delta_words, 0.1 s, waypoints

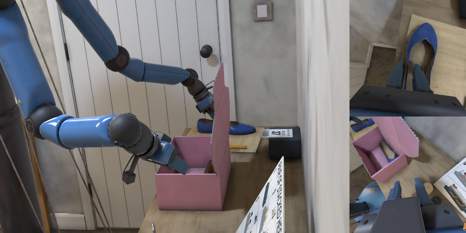R -51 577 1220, 46 70 54, 76 1 -65, 36. L 115 764 1995, 51 85 -12, -23 0 -97, 27. Base. Camera 801, -3 34 94, 100 10 0

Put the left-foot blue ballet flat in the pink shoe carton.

R right 1 near 1 cw 1 L left 1 away 1 ccw 1 tipright 1 close 24 B500500500
